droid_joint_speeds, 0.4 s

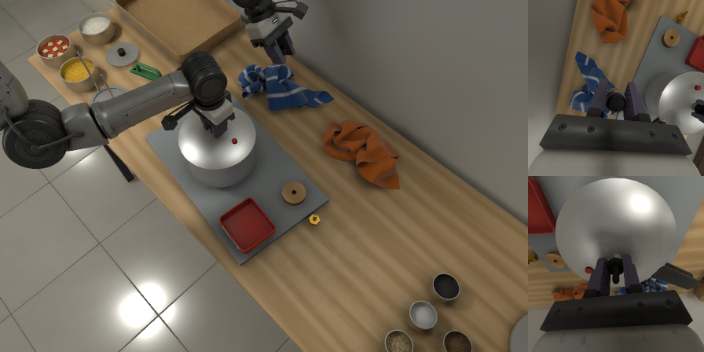R joints 23 5 -73 91 -157 93 163, 301 71 165, 0 0 -100, -100 0 0, 23. L joints -27 -10 17 128 7 -68 165, 300 300 228, 54 6 -84, 10 -100 0, 27. Torso joints 694. Base. Camera 791 -236 959, -35 32 -88, 71 71 -2

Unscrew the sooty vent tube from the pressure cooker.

[0.33, 0.07, -0.41, 0.00, 0.34, -0.17, -1.27, 1.00, 0.00, 0.00, 0.00, 0.00, 0.00, 0.00, 0.00, 1.00, 0.000, 0.000, 0.000, 0.000]
